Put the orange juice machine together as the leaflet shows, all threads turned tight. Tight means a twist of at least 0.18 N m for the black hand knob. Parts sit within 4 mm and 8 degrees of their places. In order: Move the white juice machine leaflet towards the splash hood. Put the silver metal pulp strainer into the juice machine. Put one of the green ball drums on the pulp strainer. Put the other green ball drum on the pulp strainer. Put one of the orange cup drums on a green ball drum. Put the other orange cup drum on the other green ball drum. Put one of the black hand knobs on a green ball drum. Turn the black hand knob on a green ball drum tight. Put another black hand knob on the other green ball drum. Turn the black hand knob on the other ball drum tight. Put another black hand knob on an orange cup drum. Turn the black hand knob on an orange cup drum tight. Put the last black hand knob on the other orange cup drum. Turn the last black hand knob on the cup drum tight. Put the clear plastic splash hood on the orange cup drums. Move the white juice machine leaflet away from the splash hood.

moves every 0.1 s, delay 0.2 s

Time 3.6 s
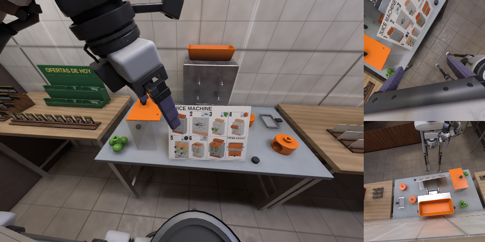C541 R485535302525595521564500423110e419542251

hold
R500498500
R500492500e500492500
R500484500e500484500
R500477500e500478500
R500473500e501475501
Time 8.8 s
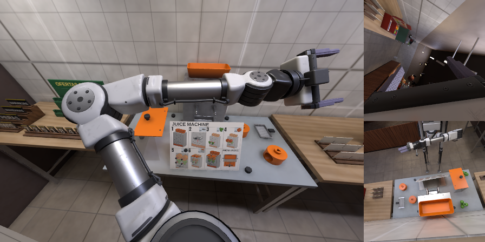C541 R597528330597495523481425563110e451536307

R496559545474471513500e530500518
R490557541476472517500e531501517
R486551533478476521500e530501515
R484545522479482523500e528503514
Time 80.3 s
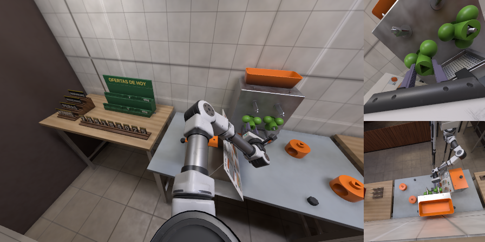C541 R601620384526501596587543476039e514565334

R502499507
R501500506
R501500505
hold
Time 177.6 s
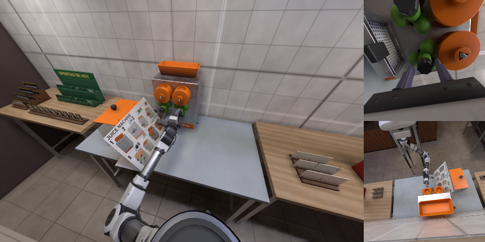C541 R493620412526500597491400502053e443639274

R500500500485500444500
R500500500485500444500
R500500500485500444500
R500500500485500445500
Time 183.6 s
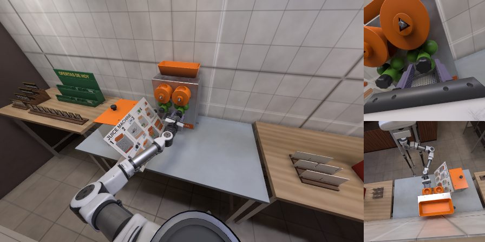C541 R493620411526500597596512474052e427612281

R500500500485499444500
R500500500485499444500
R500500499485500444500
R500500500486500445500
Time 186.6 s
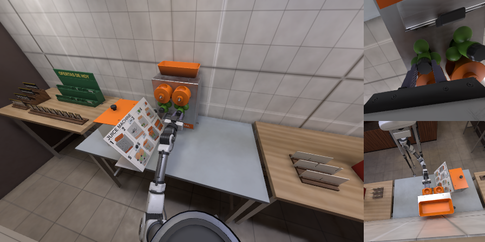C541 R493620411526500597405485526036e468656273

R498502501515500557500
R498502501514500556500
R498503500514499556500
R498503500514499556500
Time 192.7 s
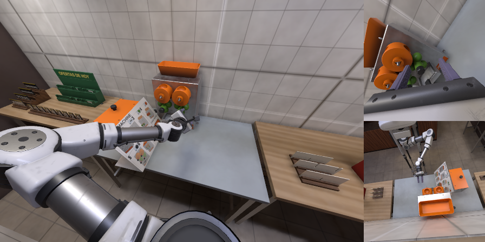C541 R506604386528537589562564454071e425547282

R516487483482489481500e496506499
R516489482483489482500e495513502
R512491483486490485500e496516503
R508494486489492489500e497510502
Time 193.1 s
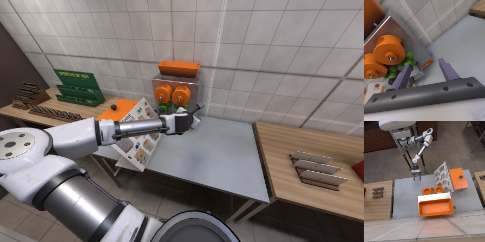C541 R513598379527551582583531453071e425547281

R504497492494496494500e499502500
hold
hold
hold
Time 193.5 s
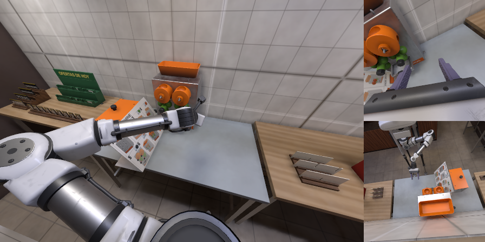C541 R516596375527557577590514458071e424551282

hold
B500502500
B500505500
B500508500
B500510500
B500512500
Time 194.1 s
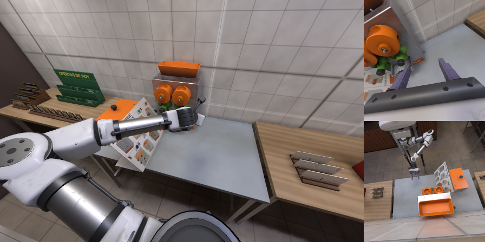C541 R515596375527557577590514458071e423551282

B500515500
B500518500
B499520500
B499522500
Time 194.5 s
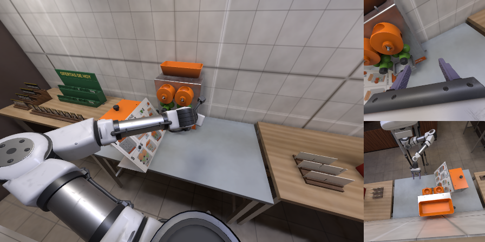C541 R515596375527557577590514458071e422551282

R500500500 B499524500
B499526500
B499529500
B499531500
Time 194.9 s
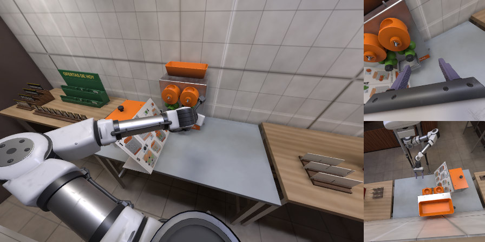C541 R515596375527557577590514458071e422551282

B499533500
B499534500
B499536500
B499538500
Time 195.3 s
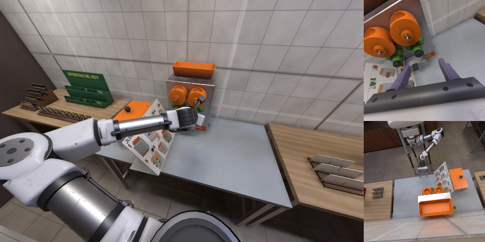C541 R515596375527557577590514458071e424551282

B499540500
B499541500
B499542500
B499544500
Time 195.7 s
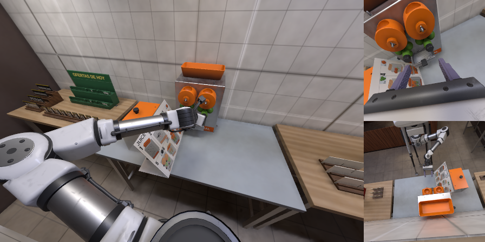C541 R515596375527557577590514458071e424551282

B499545500
B499546500
B499546500
B499547499
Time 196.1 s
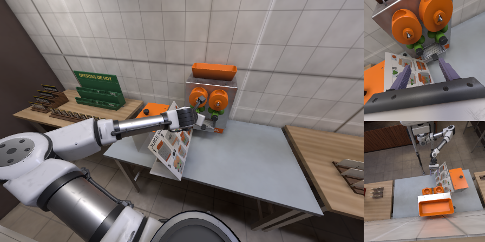C541 R515596375527557577590514458071e424551282

B498548499
B498548500
B498548500
B499549500
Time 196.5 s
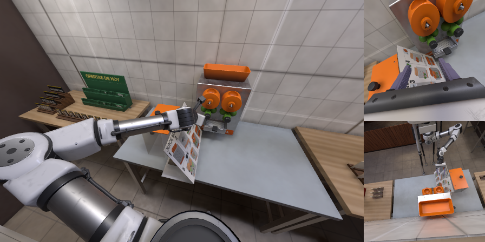C541 R515596375527557577590514458071e421551282

B499549500
B499549500
B499548500
B499548500
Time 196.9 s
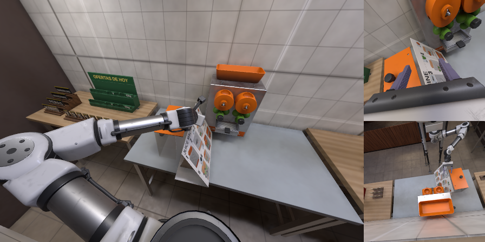C541 R516596375527557577590514458071e421551282

B498547500
B498546500
B498546500
B499545500
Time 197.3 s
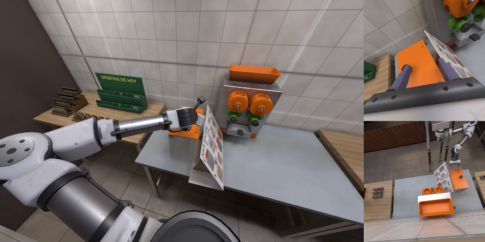C541 R516596375527557577590514458071e421551282

B499544500
B499542500
B499541500
B499540500
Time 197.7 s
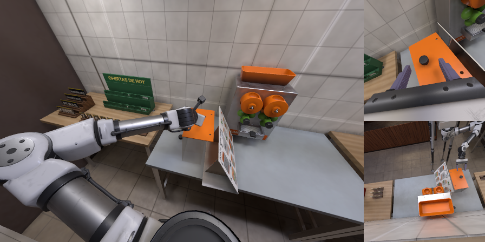C541 R516596375527557577590514458071e422551282

B499539500
B499537500
B499535500
B499533500
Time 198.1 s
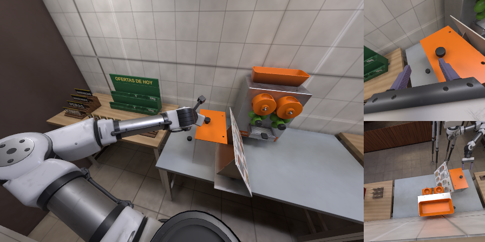C541 R516596375527557577590514458071e424551282

B499531500
B499529500
B499527500
B499525500
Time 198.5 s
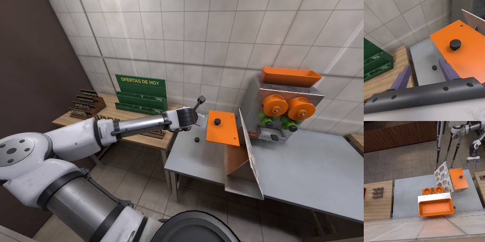C541 R516596375527557577590514458071e422551282

B500523500
B500520500
B500518500
B499515500
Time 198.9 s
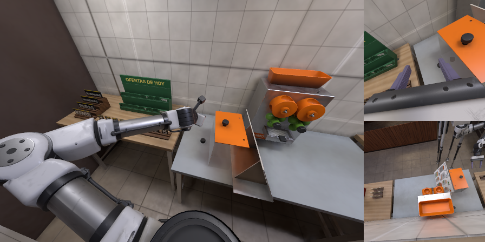C541 R516596375527557577590514458071e423551282

B499513500
B499510500
B500508500
B500505500
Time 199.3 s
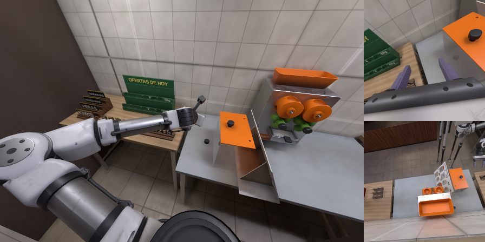C541 R516596375527557577590514458071e423551282

B500503500
hold
hold
R501501500
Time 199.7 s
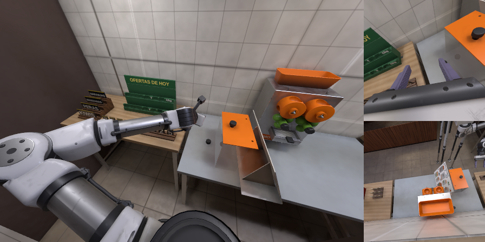C541 R515596375527557577590514458071e424551282

R503508501496497497500
R505517503492494493500
R508528507488490489500
R511536510485488486500
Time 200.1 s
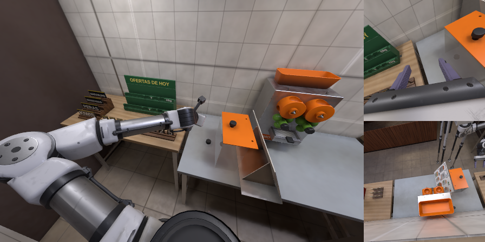C541 R516598375527559576591510460071e424551283

R512541511483485485500
R512542512482484486500
R512541512483484487500
R513541513483483487500
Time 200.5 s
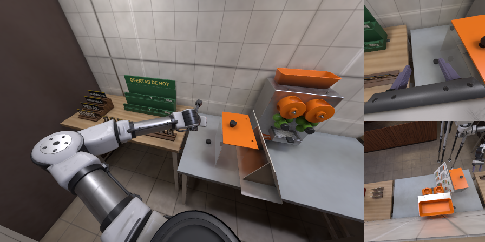C541 R521615380526571565596481481071e428564296

R514541512483482488500
R515541512483481489500
R516541511483481490500
R517540511483481490500e526525524
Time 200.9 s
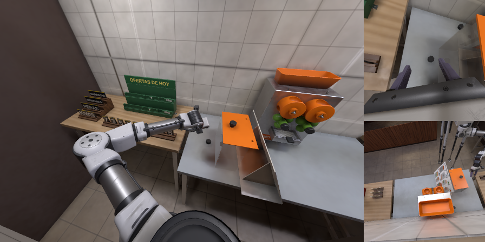C541 R526630384525580555593465508071e434573304

R519539511484480491500
R521538510484479492500
R524538508484479493500
R524535507485480494500
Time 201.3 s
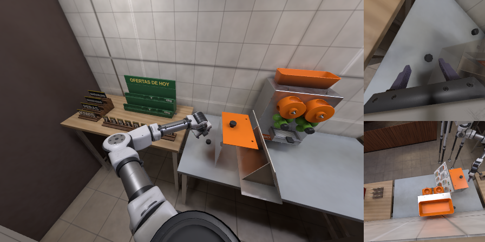C541 R535649389523589539578460547071e447587316

R521528505488483496500
R516520504491487497500
R509510502495493499500
R503504500
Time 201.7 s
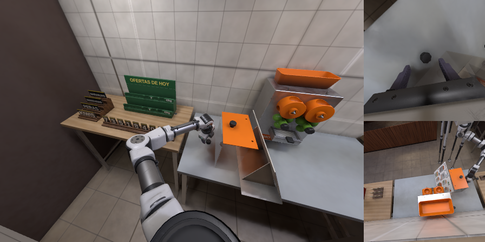C541 R543661391520594528563465570071e457594322

Re500497501
hold
hold
hold
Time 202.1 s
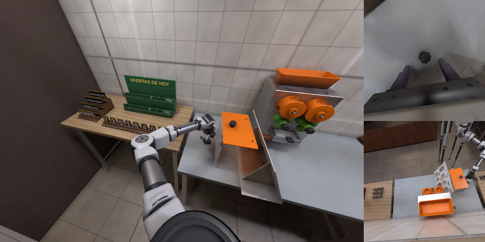C541 R544662391520594526560467573071e460596323

hold
hold
R499500500
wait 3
R501502501497501501500
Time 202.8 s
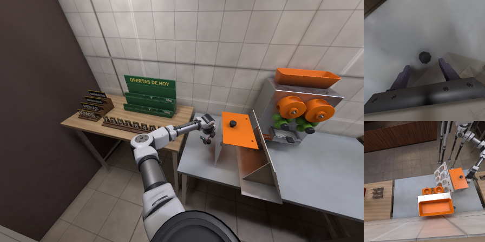C541 R544662391520594526560467573071e460595323

R502505503493502502500
R503508505489503503500
R504510506487503505500
R504510507486503506500
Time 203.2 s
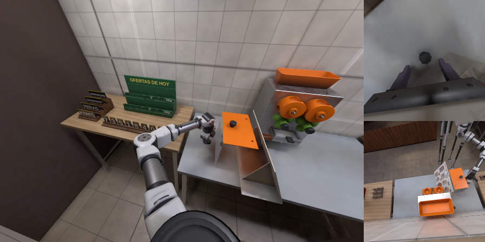C541 R545664392518596520562473574071e462595325

R504510507485504505500
R504512505487503504500
R504514503490502503500
R503516502495501502500e520502504
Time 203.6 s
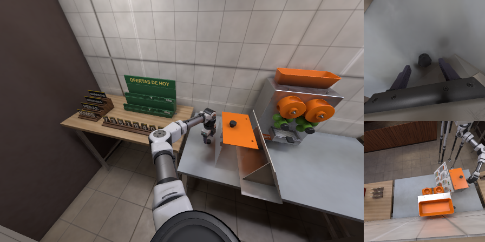C541 R546669395511599496567495574071e480596331

R502516500499501501460e509503501
R500511499500500501460
R500506499500500500460
hold
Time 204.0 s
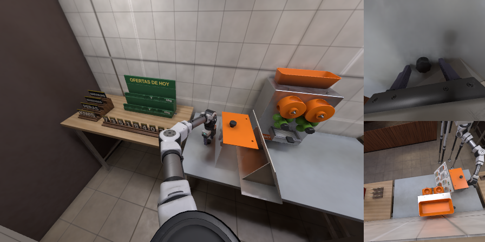C541 R547675395509599491568500573071e486598332

R500501500500500500460
R500500501500500500471
hold
R500500500
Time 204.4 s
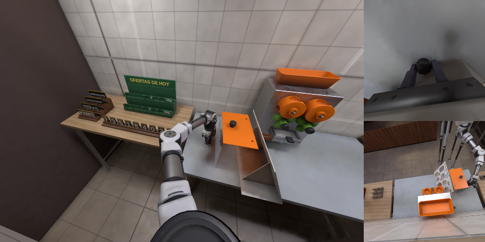C541 R547675395509599491568500573035e486598332

hold
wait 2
R499488500
R497475500501500499500
R492459499503498498500
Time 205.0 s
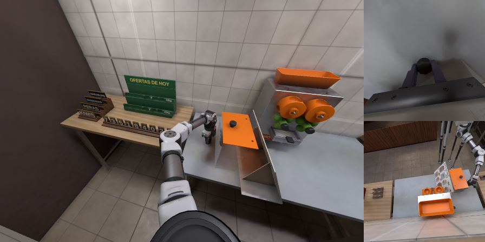C541 R547675395509599491568500573034e486598332

R487450497506495497500e464476495
R484445495508493497500e459473492
R484445493508492496500e460474489
R488444492509492495500e463476487
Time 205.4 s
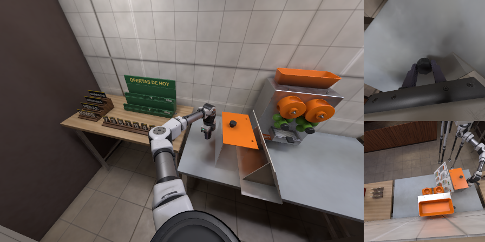C541 R543658394512599499565493576034e476592331

R493443492510492495500e467476486
R499443491510491495500e474476488
R505443490510491494500e480477489
R512444489511491493500e485478491
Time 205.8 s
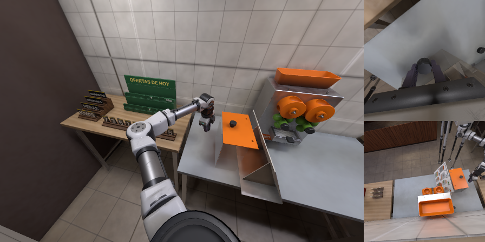C541 R539631391519597516553476582034e458578324

R518446488511491492500e490480493
R525448488511490492500e496479496
R530452487511490492500e503482500
R536455487511491491500e509481503
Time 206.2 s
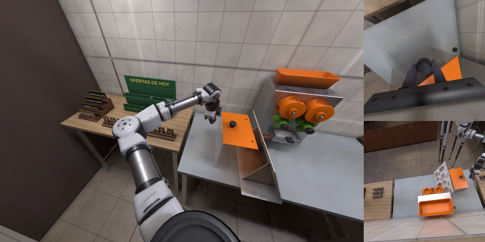C541 R545611387525591532540460583034e454572322

R540459487511491490500e515482506
R545463487512491490500e521483509
R548466487512491490500e526485511
R550471487511492489500e531487512
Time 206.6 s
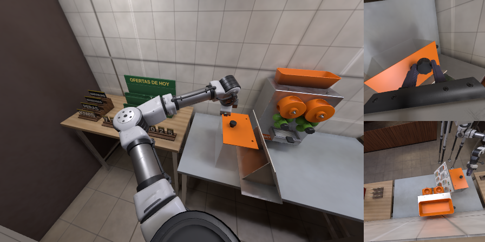C541 R560593382530581550522443579034e457564323

R552475488511492488500e536490513
R554478488512492488500e540491513
R555481488512492488500e545494513
R556485489512493487500e548496511
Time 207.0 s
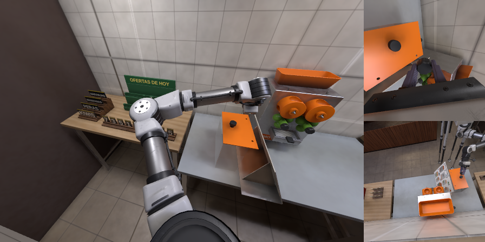C541 R584580376535564568500427568034e474557329

R556488490511493487500e551500510
R557492490511494486500e553505508
R557494490512494486500e556507505
R557498491512495486500e556511502
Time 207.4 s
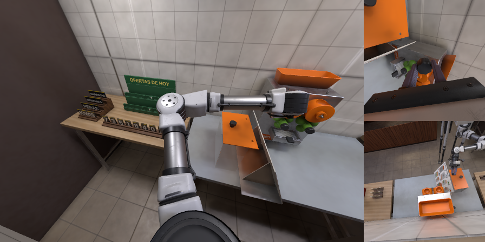C541 R607575372537545581480419555034e496557333

R557500492512495486500e558512498
R557504492512495485500e559515494
R556508492512496485500
R555511494512497485500
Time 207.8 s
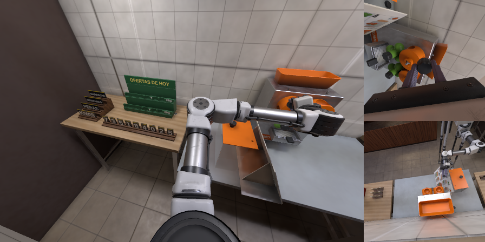C541 R628574368538526589462417540034e514560333

R554515495511497485500e555527483
R553519495510498487500e554524478
R552523496509499489500e554524473
R550527498506499492500
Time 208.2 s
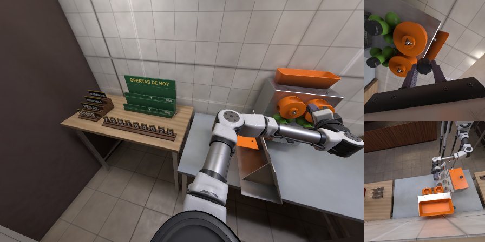C541 R653581365536500593441422523034e543572325

R546530499503499496500
R537528499501500499500
R526522500
R513512501
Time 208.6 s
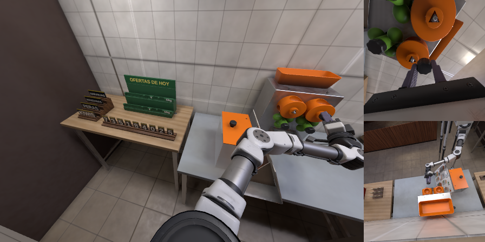C541 R671590364534492593435426517034e559579315

hold
hold
hold
R500500501
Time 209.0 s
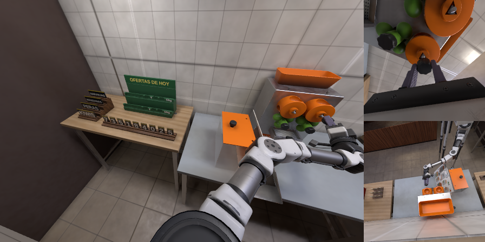C541 R676594364535491593435426518034e566584309

hold
R501500503
R502501507
R502502509
R503502509
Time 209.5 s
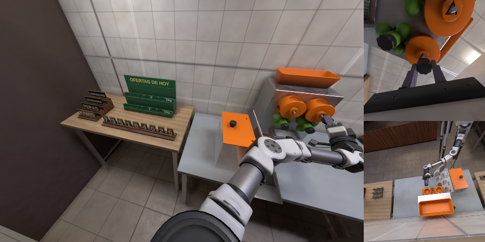C541 R676594365535492593435426518034e567584308

R503501508
R502501507
R501501507
R502501508
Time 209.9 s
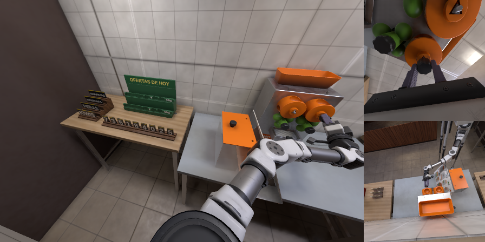C541 R677595368535492593436426518034e568584307

R502501511
R503501513500500500500
R503501514
hold
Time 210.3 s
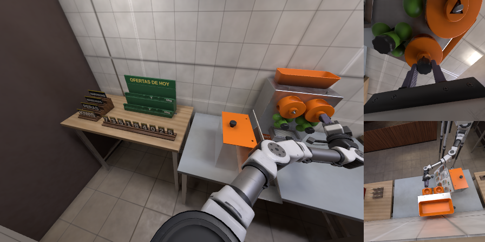C540 R678595369535491593435426517035e569585306

hold
hold
R499502507e500496501
R497503504
R497504503
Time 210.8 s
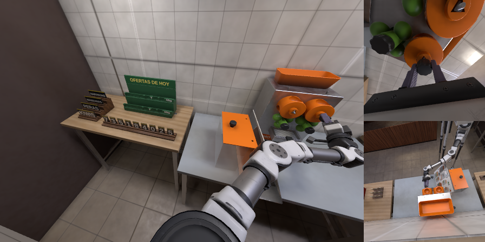C541 R678595370535491593435426517034e569585306

R497503503
R499502504
R499502506
R499502507
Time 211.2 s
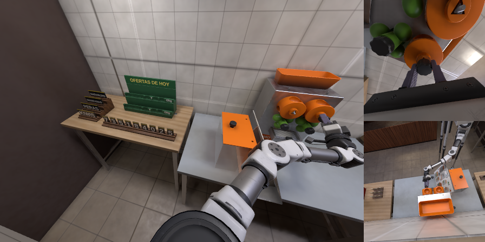C541 R678596370535491593435426517034e568585306

R499502507
hold
hold
R499502503505499522500
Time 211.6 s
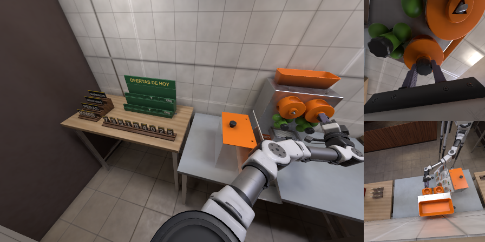C541 R678596372535491593435426517034e569585306

R499502503511499543500
R498502503514499554500e496478506
R498501504515499555500
R498501504515499556500
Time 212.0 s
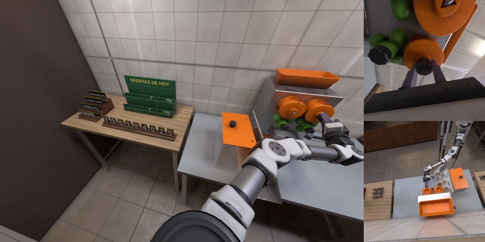C541 R678596372538496593468406509034e568581308

R498501503515499556500
R498501503515499556500e508483491
R498501504515499556500
R498501504515499556500
